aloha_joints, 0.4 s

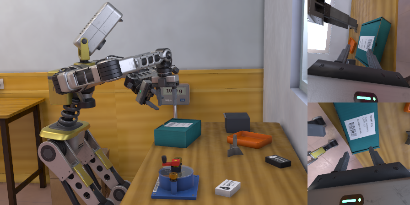R joints 104 25 -91 89 99 -95 -19, 476 -85 183, 7 -1 -100, 99 -13 7, 60. L joints 82 35 -94 141 13 -78 4, 407 3 165, 80 -45 -40, -42 5 -91, 50. Torso joints 317. Base. Camera 967 -1810 543, -30 93 -20, 95 30 -4
[1.431, 0.615, -1.642, 2.463, 0.229, -1.362, 0.072, 0.46, 1.819, 0.441, -1.582, 1.550, 1.728, -1.651, -0.332, 0.54, 0.317, 0.000, 0.000, 0.000]

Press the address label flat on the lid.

done
